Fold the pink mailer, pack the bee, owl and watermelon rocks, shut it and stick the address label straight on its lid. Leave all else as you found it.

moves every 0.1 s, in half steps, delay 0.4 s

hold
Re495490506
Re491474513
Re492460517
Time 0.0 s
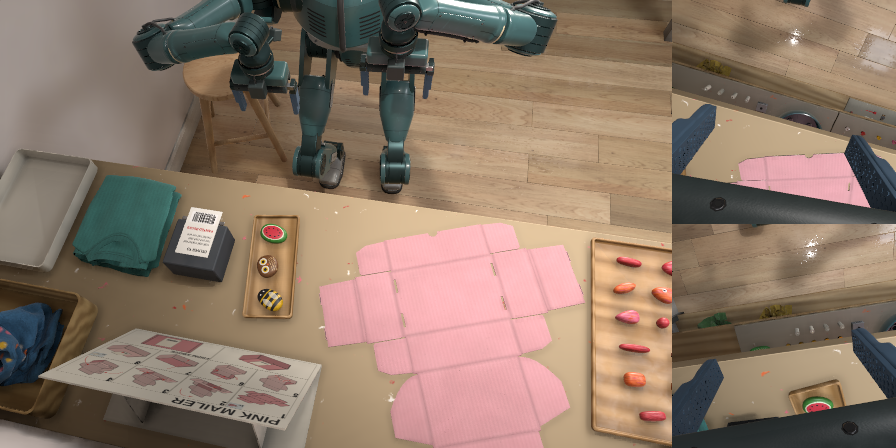C562 R446730444500600500599500487110e385708473 L514711435500600500599500485110e579691452

Re493458520
Re494462519
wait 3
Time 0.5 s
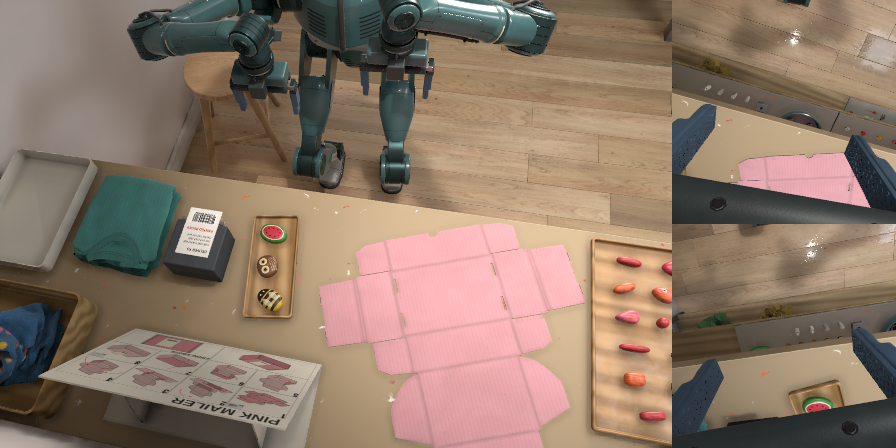C562 R446730444500600500599500487110e383701477 L514711435500600500599500485110e579691452

hold
R481536488500512500460e484496518 L495518488502480504500e507494507
R465568479500522500460e471508523 L492536474503458506500e513486515
R474548484500516500460 L490542469503452506500e511488512
R491518495500506500460 L490542469503452508500e507500504
R500500500500502500460 L491542471503452508500
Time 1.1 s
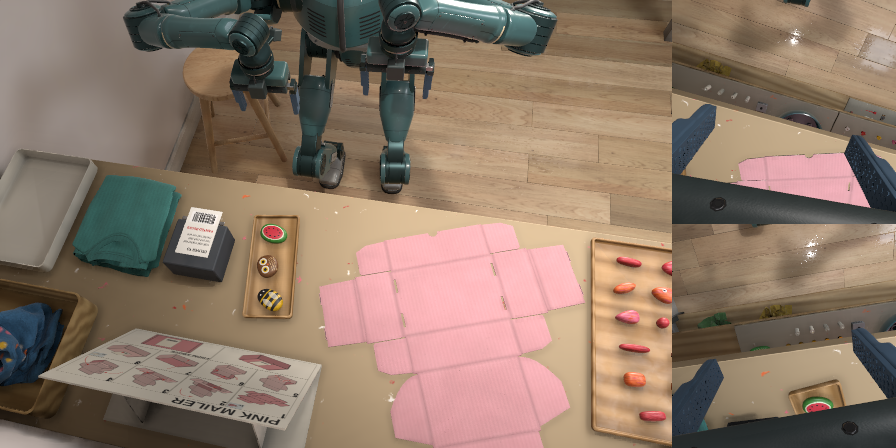C562 R446731443500600500599500485110e381698480 L514711435499600500599501487110e580690453

R500500500500500500460 L491542471502452507500
R500500500500500500460 L490542469502452507500
R500500500500500500460 L489542471505452507500
R500498500499500501460 L490542472505452507500
R500500500500500500460 L489542471502452507500
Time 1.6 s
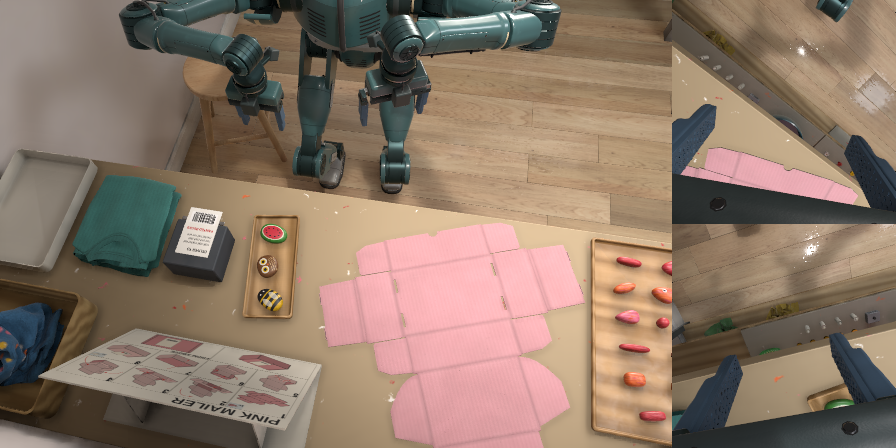C562 R441740441500600500597500475066e379700481 L511723427492600502594507533110e582691453

R500500500500500500465 L491540471502452507500
R500500500 L492540474502456507500
L495524482502474504500
L498508496501492501500
hold
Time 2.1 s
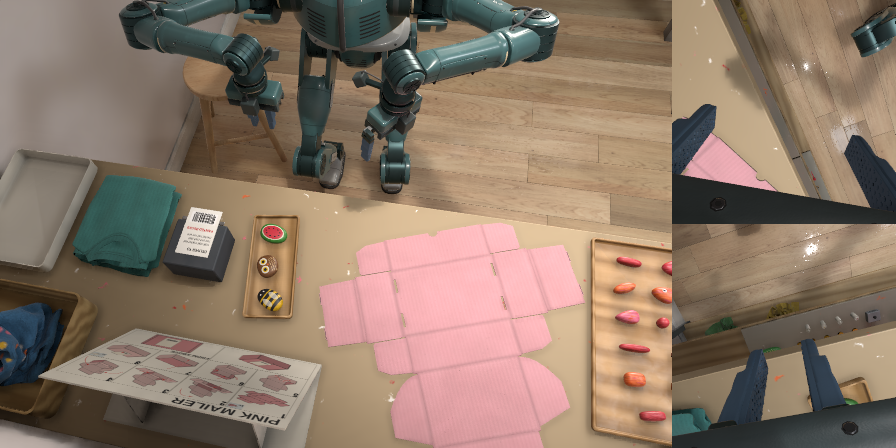C562 R441740441500600500597500475021e379700481 L508735418485599500568510572110e582696451

L500500500
hold
B502502500
B505506500
B509511501
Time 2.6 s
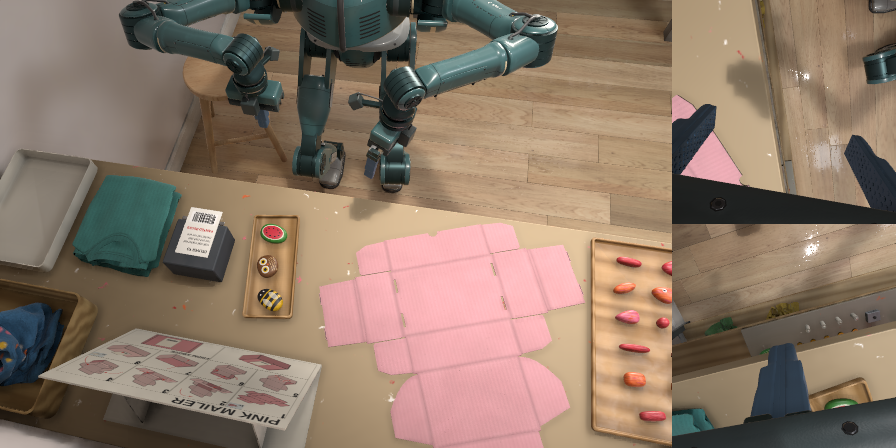C562 R441740441500600500597500475000e379700481 L507739415483598499555511583110e582697451

B512516501
B516520501
B519523502
B522526502
B524529502
B526531502
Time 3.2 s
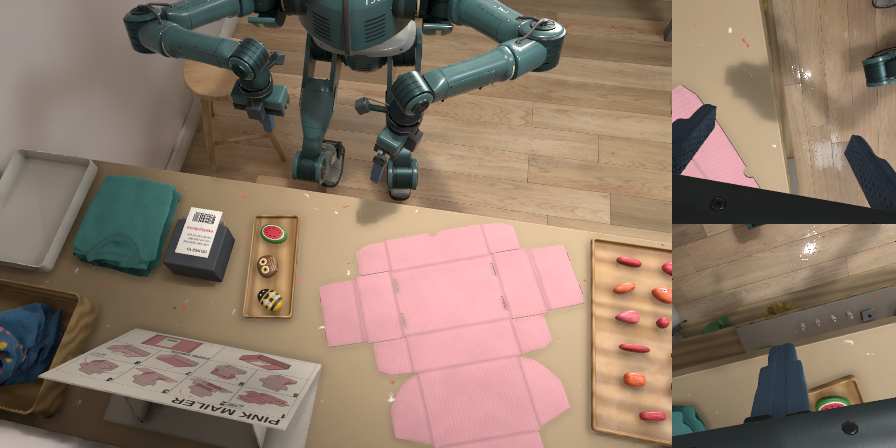C562 R446739436500600500597500476000e385700475 L512739410483599499555511583110e588697445

B528534502
B528535502
B529536503
B530537503
B530538502
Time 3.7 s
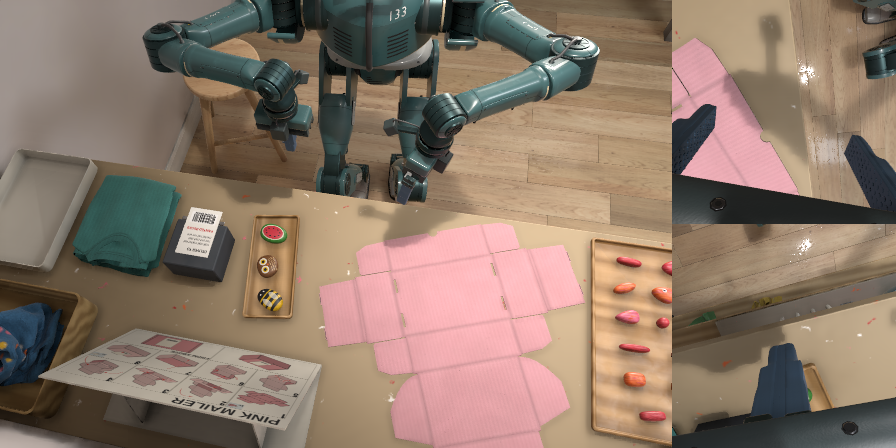C562 R461739420500600500597500476000e400700458 L526739395483599498554511583110e603697429

B529536502
B528534503
B527533503
B526531502
B524529501
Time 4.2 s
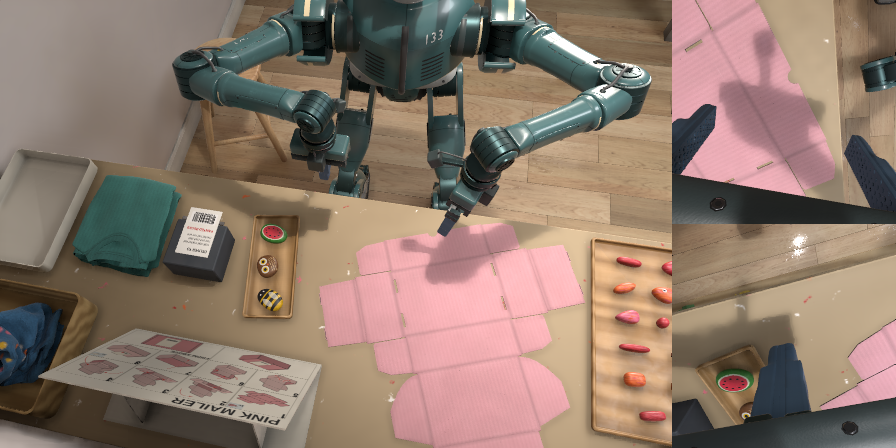C562 R480740401500600500597500477000e419700438 L546739376483598498554511584110e622697411

B520525501
B518522502
B515518502
B511514501
B507510500
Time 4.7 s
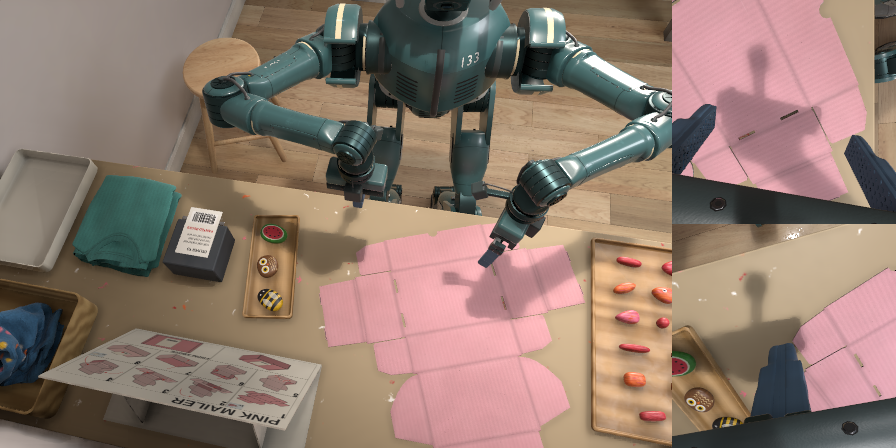C562 R496740384500600500598500478000e434700421 L562739360483598498553511584110e638697396

B504505500
hold
hold
hold
hold
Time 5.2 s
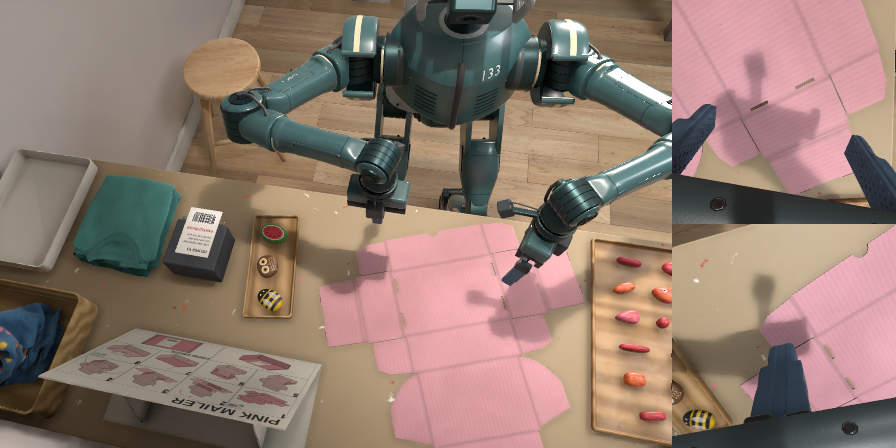C562 R504739377500600500598500478000e441700415 L570739353483598498553511584110e644697390

hold
R512526511 L482522478505482510500
R525552520 L464544454509464519500
R528562523 L458554445512460522500
R528562523 L456552447511460524500
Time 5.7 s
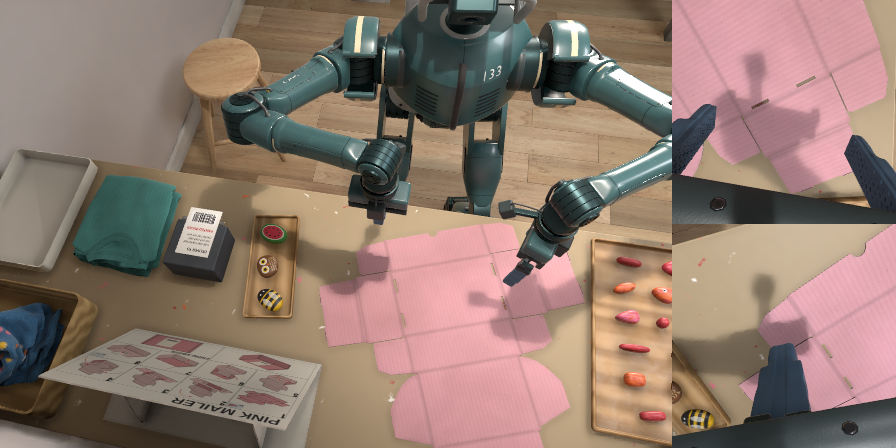C562 R504740376500600500598500478000e440700415 L570739353483599498553511584110e644697391

R527562524 L456550447508458524500
R527560524 L459550447510458522500
R528560523 L459552450511458524500
R528560523e513518485 L462554455510460522500
R521556519 L473564467505474515500
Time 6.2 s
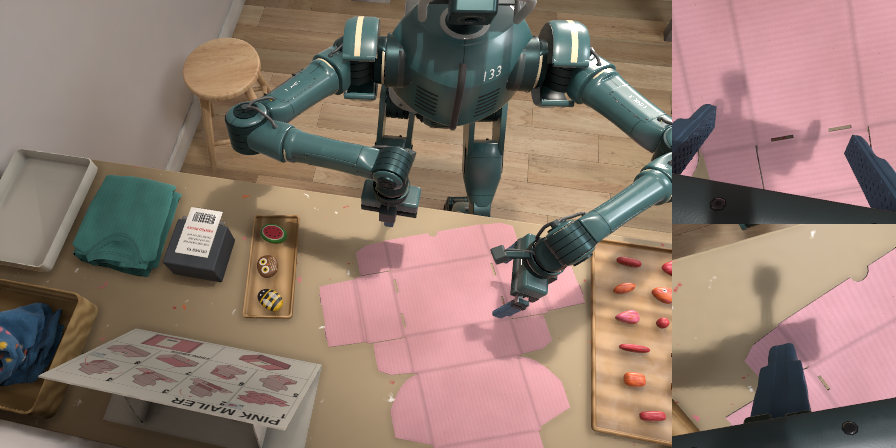C562 R511756382500600500598500478000e442706411 L558752339464593499517508598110e638707385

R513550512 L485570481502488507500
R506544505 L492558490500494503500
R501532501 L498538496e500514500
R500522500 L501528501e500504500
R500518500 L501538501
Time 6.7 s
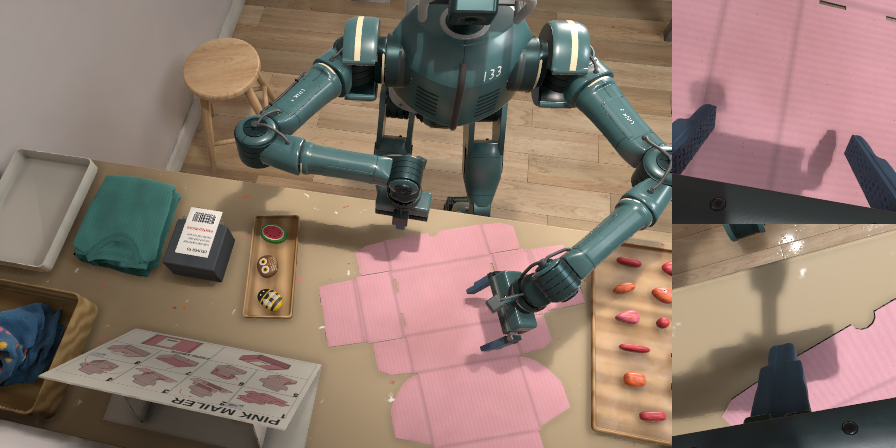C562 R517771387500600500598500478000e445712408 L550769329451587494488500599110e634718382

L501540501
R500520500
hold
hold
R503512484
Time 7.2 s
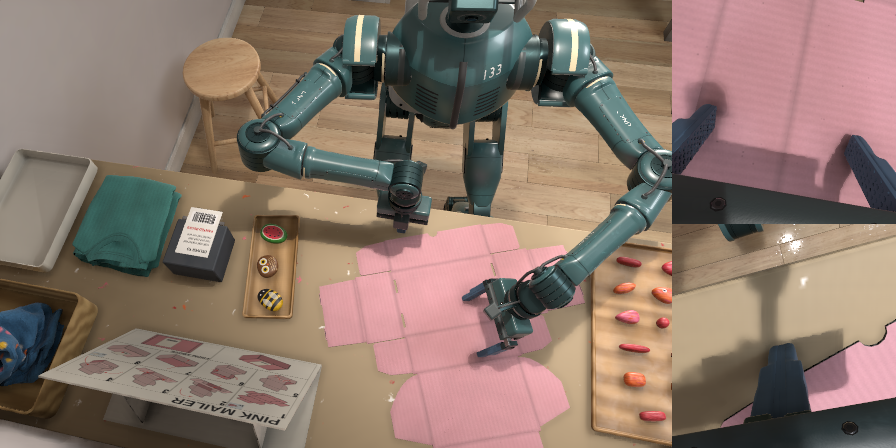C562 R517775388500600499598500478000e445714407 L549772328449586493486500599110e634719382

R506506470
R505504467
R502502483
R501492487
R502480486
R502468483
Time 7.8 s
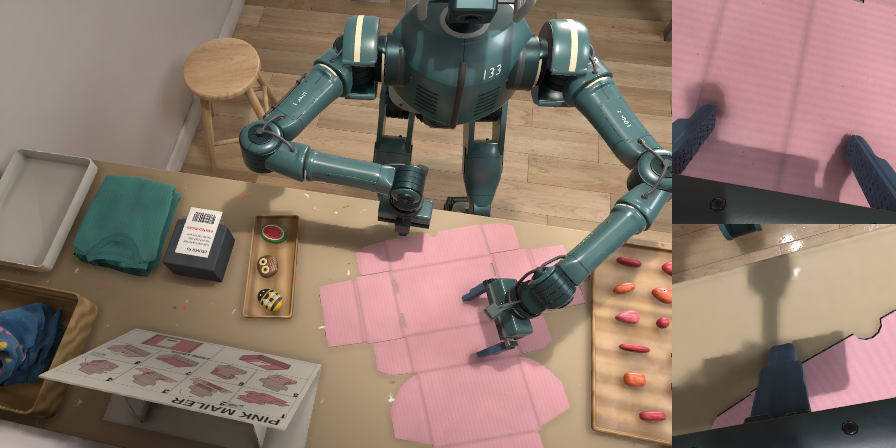C562 R518775385500600501598500479000e446715406 L549772328449586493486500599110e634719382

R503464479 L500540503501502496500
R504462471
R505462467
R506464460
R509468451
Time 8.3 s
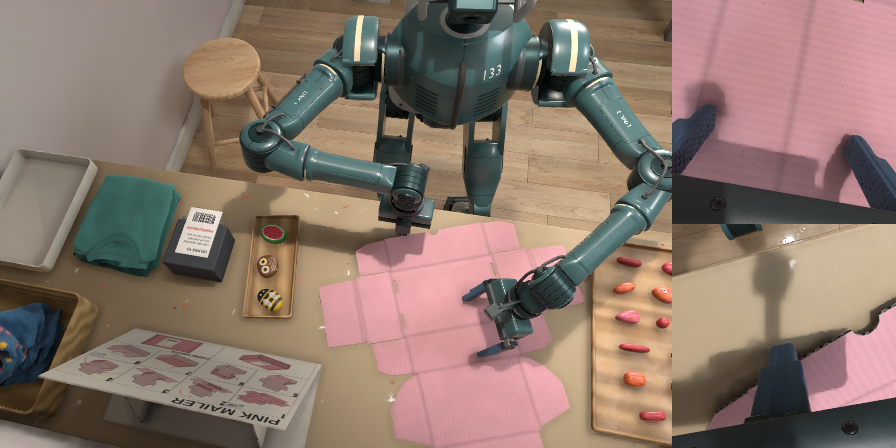C562 R518769384499600501598501479000e447712406 L549772328449586493486500599110e634719382

R511474437
R512482422e532486483
R511504416
R510516423
R508526429 L502540504
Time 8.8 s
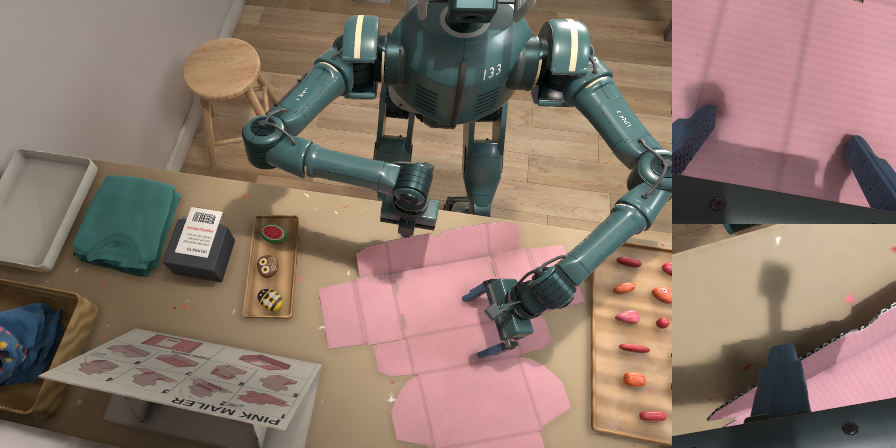C562 R519759376499600501598501479000e451708404 L550772328449585492486500599110e634719382

R507534436
R504528460
hold
R498506493
hold
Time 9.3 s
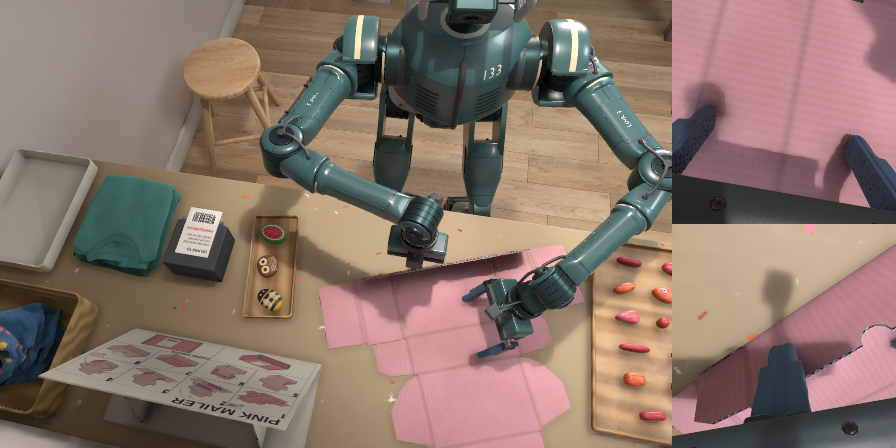C562 R522762357500600500598500478000e460709399 L550772328448585492486500599110e634719382

R494504500
R480494528
R463484556
R451492566
R445506564
R439520555
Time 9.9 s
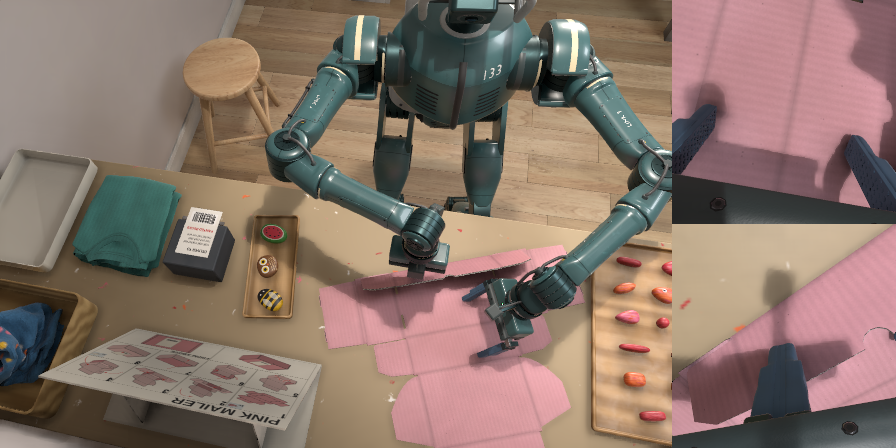C562 R522763356500600500598500478000e458710399 L550772328448585492486500599110e634719382

R434532543
R437544513e452516541
R445550480
R468536452
R491520435501498501500
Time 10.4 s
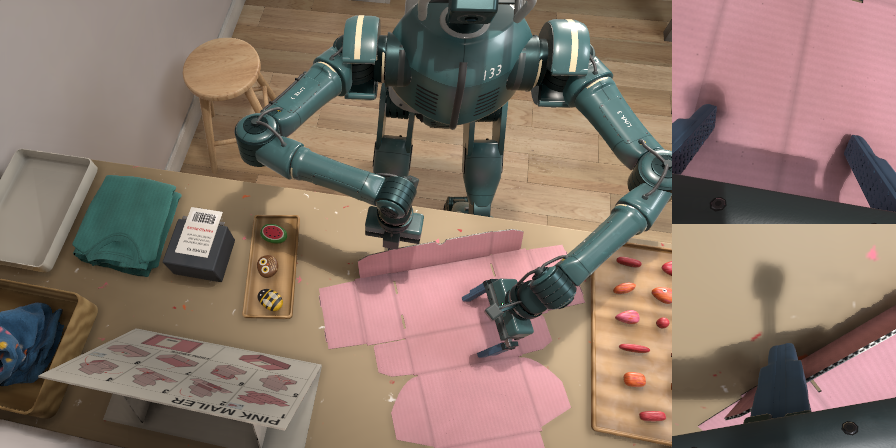C562 R507764374500600499598500478000e440712412 L550772328448585492486500599110e634719382

R500508435
R500504441
R510500441
R524494444
R539478451501500496500
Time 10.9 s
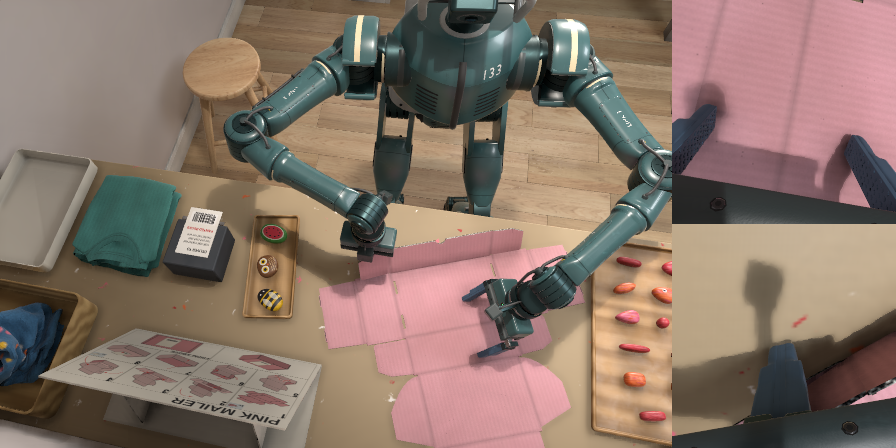C562 R498772365500600500598500479000e440715411 L550772328448585492486500599110e634719382

R550466459501500490500
R551472473501500487500
R552488487502500486500
R553510504503500481500
R555524517503500481500
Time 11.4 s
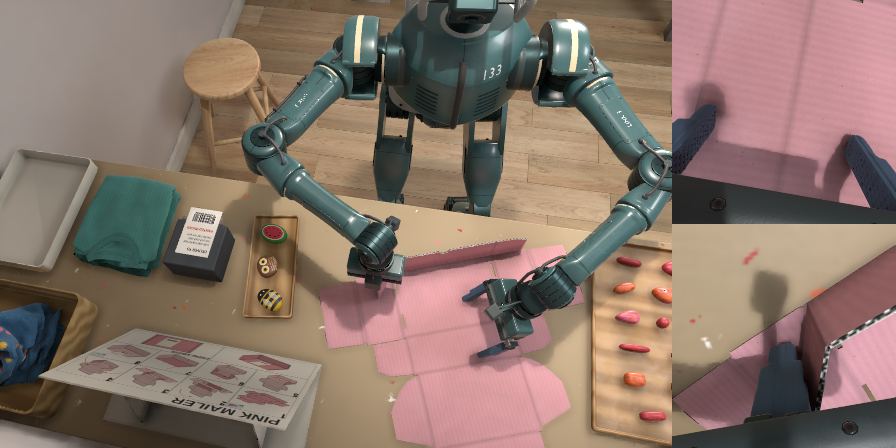C562 R504769351502600501598498479000e451714403 L550772328448585492486500599110e634719382

R545530530502500486500
R536530538501500490500e490512505
R525524538
R514516532
R505510518
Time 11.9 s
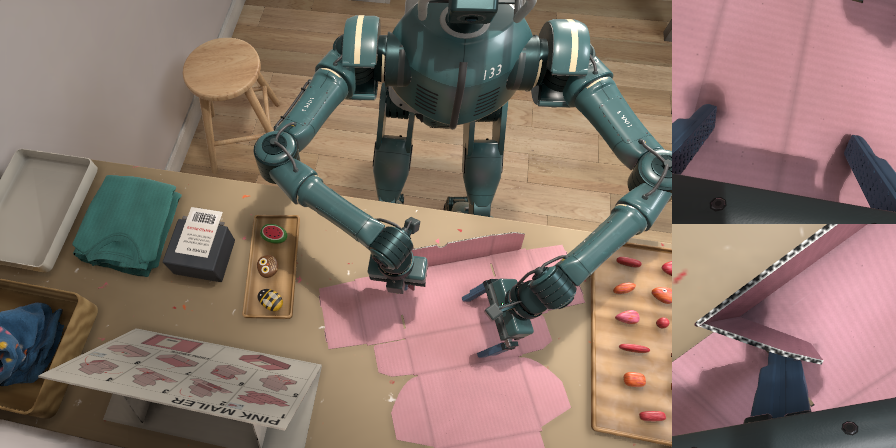C562 R519768352517598502596484479000e453718401 L550772328448585492486500599110e634719382

R503508508
hold
hold
R503508503504500498500
hold
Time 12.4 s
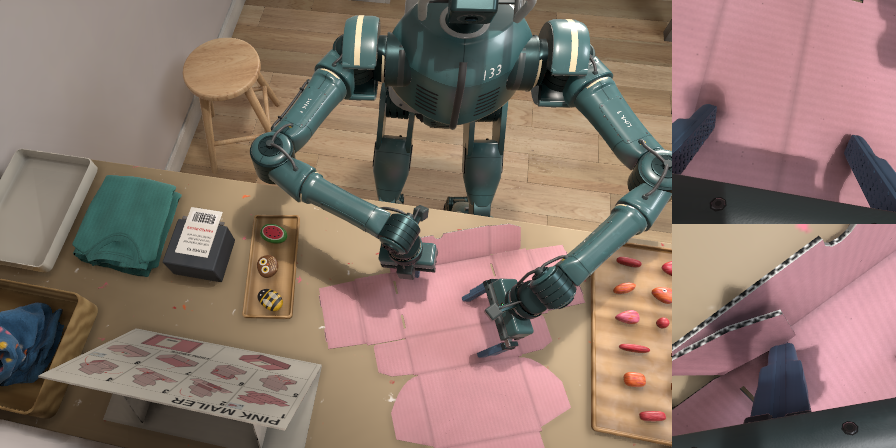C562 R523772359520598501596480479000e451718402 L550772328448585492486500599110e634719382

hold
hold
R497502462503500503500
R488496424503500506500
R482492416498500517500
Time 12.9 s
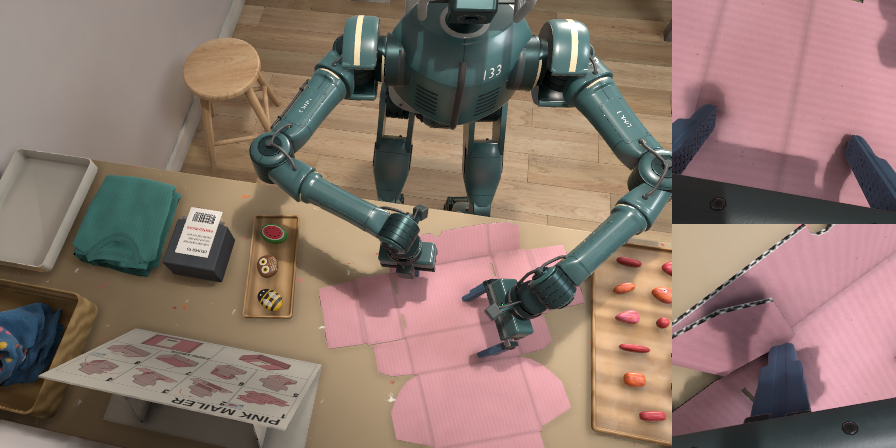C562 R523772359521598502596480479000e451718403 L550772328448585492486500599110e634719382

R477492428496500529500
R467492429496500526500
R452494425497500519500
R441498422
R437498424
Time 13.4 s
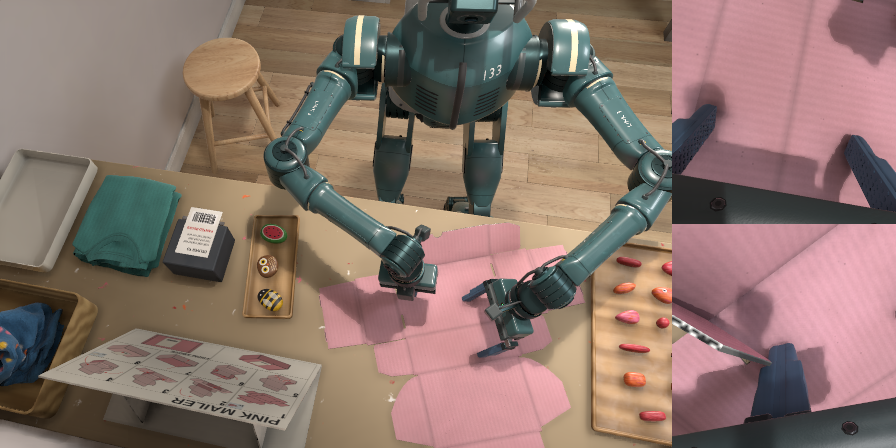C562 R520770344509600501597492479000e462716397 L550772328448585492486500599110e634719382

R435498428
R440500432
R452508446
R468518463
R477524471500500503500
